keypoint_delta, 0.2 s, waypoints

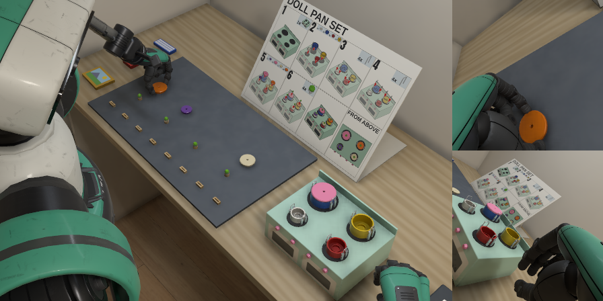R 273 892 536, 4 86 50, 7 -50 86, 12, tips 15 33 124, 21 60 125, 4 61 125, -12 61 122, -28 63 109. L -179 1005 1234, 0 100 0, -62 0 -79, 24, tips 15 -19 124, 15 -73 126, 7 -43 69, -10 -40 61, -21 -40 56. Base. Camera 1029, 0 71 70, 100 0 0

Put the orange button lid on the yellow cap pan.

R500500500500500500501500500t500500500i500500500m500500499r500500500l500500500 L500492500510501511492501488t501493499i501508499m500500497r500500498l500498497
